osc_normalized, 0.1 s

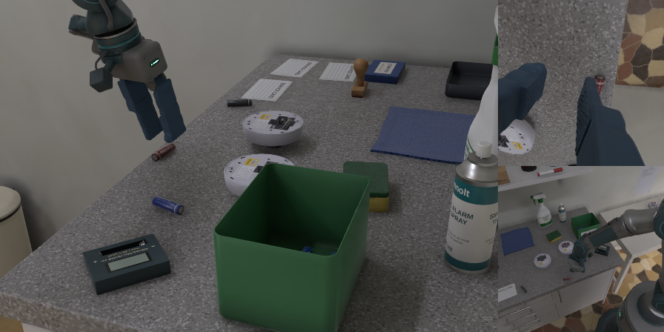R 503 -29 69, 25 5 -97, -47 88 -8, 36. Camera 307 -896 443, 34 82 -45, 92 -39 -3

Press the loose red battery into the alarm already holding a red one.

[0.019, 0.060, -0.023, 0.092, 0.122, 0.056, 0.21]
